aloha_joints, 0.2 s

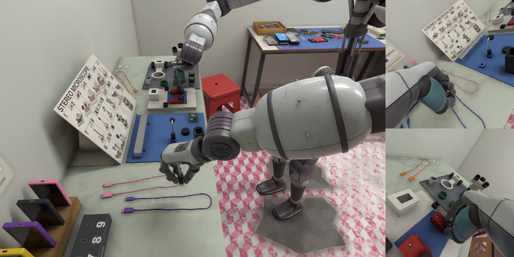R joints 70 49 -83 104 45 -109 145, 602 -327 858, 0 0 -100, 0 -100 0, 16, tips 21 39 153, 34 77 154, 9 75 154. L joints 101 49 -118 85 98 -25 -9, 778 271 914, 0 0 -100, -78 63 0, 5, tips 22 -44 152, 34 -67 154, 9 -71 153. Torso joints 546. Base. Camera 882 694 1478, -24 -72 -65, -95 32 -1
[1.771, 0.860, -2.052, 1.476, 1.717, -0.440, -0.150, 0.04, 0.022, -0.044, 0.152, 0.034, -0.067, 0.154, 0.009, -0.071, 0.153, 1.217, 0.855, -1.440, 1.813, 0.778, -1.908, 2.524, 0.13, 0.021, 0.039, 0.153, 0.034, 0.077, 0.154, 0.009, 0.075, 0.154, 0.546, 0.000, 0.000, 0.000]

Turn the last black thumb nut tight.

[1.770, 0.859, -2.052, 1.475, 1.718, -0.440, -0.151, 0.00, 0.025, -0.068, 0.143, 0.030, -0.053, 0.148, 0.008, -0.058, 0.147, 1.217, 0.851, -1.435, 1.803, 0.784, -1.916, 2.529, 0.15, 0.021, 0.038, 0.153, 0.033, 0.078, 0.154, 0.009, 0.076, 0.154, 0.547, 0.000, 0.000, 0.000]
